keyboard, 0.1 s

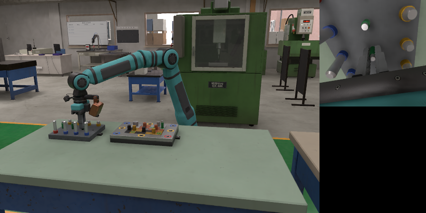R -394 436 1295, 0 100 0, 18 0 98, 11. Camera 1331, 0 26 97, 100 1 0

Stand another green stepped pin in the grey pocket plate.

> d1 r8 x3
